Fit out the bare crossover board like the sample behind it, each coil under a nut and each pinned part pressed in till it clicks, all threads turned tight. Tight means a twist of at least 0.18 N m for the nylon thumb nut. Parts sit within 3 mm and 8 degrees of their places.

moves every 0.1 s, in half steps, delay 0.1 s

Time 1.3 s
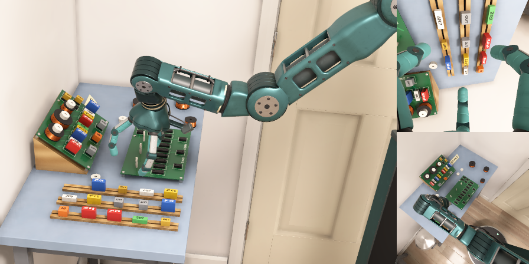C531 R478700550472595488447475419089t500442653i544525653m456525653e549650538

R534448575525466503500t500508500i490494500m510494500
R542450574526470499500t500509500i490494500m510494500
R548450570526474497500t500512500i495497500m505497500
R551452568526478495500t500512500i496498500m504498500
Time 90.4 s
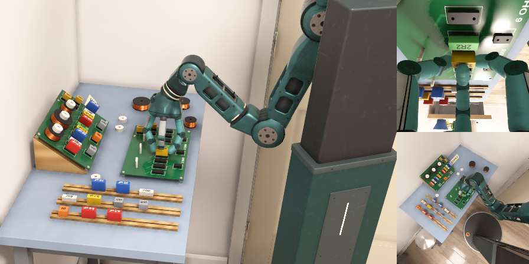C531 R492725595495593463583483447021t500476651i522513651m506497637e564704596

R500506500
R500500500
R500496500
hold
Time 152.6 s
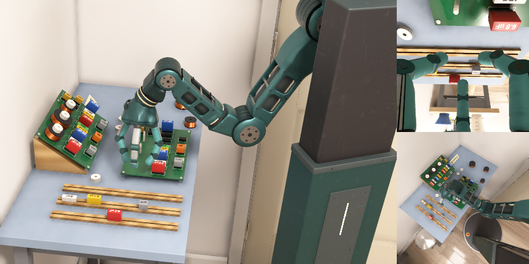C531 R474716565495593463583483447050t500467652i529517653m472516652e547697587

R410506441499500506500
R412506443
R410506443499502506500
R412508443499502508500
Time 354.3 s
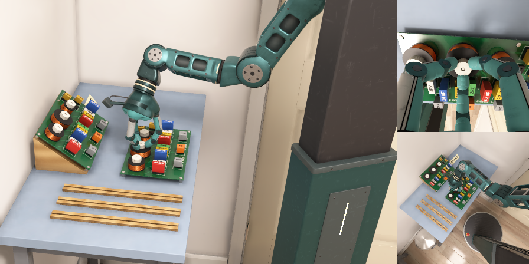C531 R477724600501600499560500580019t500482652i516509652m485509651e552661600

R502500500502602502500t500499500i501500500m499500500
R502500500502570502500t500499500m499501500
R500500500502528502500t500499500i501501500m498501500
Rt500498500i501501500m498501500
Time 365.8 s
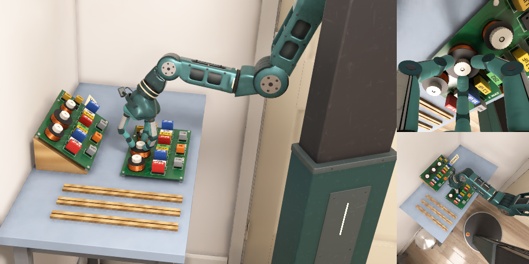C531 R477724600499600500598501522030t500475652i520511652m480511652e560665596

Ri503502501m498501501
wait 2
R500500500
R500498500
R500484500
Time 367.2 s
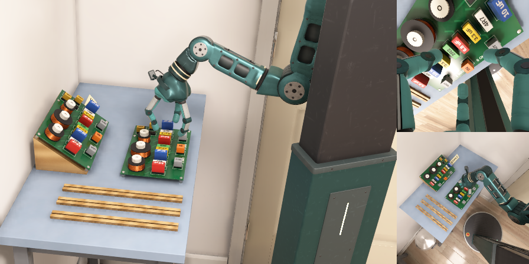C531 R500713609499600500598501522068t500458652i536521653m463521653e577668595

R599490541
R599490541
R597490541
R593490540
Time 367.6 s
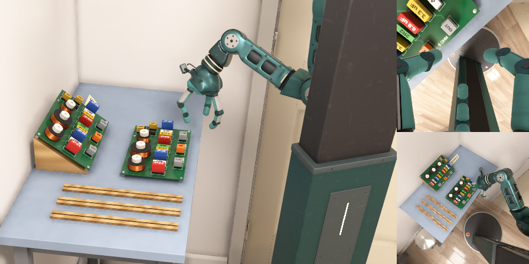C531 R522710618499600499598501522068t500458652i537521653m463521653e592668588

R586490537
R569492530
R551496521502500498500
R529498513
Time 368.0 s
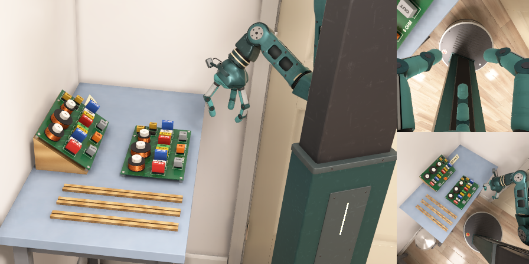C531 R539708624499600500598501522068t500458652i537521653m463521653e596667579

hold
hold
hold
R500500500500500500500
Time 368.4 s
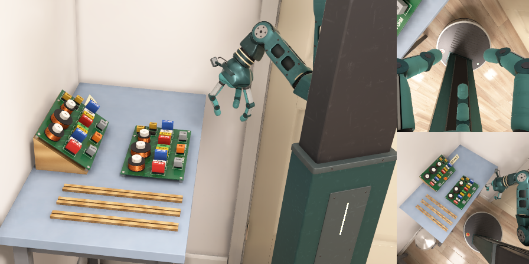C531 R541708625500600500598500522068t500458652i537521653m463521653e596666577

hold
hold
hold
hold
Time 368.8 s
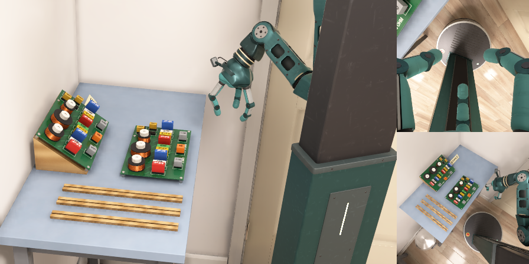C531 R541708625500600500598500522068t500458652i537521653m463521653e596666577

hold
hold
hold
hold
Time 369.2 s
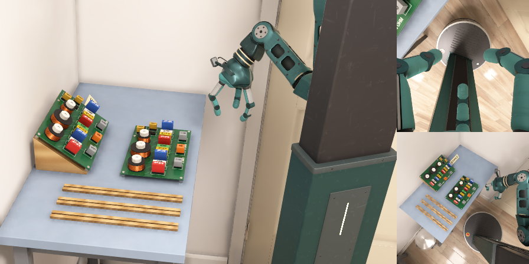C531 R541708625500600500598500522068t500458652i537521653m463521653e596666577

done
